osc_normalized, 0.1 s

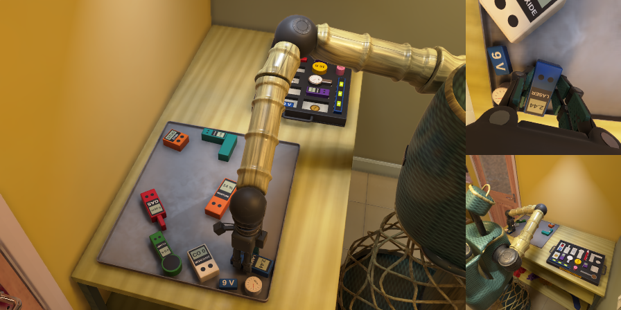R 524 359 836, 0 0 -100, -2 -100 0, 44. Base. Camera 326 936 1899, 26 -63 -73, -93 -38 0

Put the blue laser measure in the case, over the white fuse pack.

[0.002, 0.000, 0.040, 0.000, 0.000, 0.000, 0.31, 0.000, 0.000, 0.000]
